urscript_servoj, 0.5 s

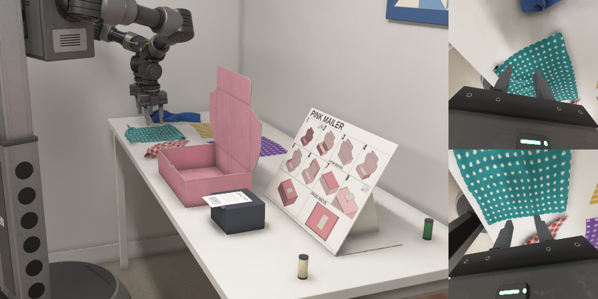R joints 78 0 -117 87 -64 -14 109, 457 -33 859, 5 -2 -100, 93 -37 6, 44. L joints 70 19 -96 79 -71 -18 -5, 533 150 858, 4 -2 -100, 45 -89 4, 44. Torso joints 857. Base. Camera -785 -1880 1412, 63 72 -29, 75 -66 1
servoj([1.3689, 0.0062, -2.0338, 1.5235, -1.1121, -0.2362, 1.9066]) # right
rq_move(154) # right
servoj([1.2170, 0.3281, -1.6744, 1.3746, -1.2447, -0.3126, -0.0892]) # left
rq_move(153) # left
set_torso([0.857])
set_base([0.000, 0.000, 0.0000])

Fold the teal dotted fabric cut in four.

servoj([1.3665, 0.0210, -2.0300, 1.4660, -1.0898, -0.1822, 1.8368]) # right
servoj([1.2194, 0.2817, -1.6702, 1.2759, -1.2582, -0.2773, 0.2578]) # left
set_base([0.000, 0.000, 0.0004])
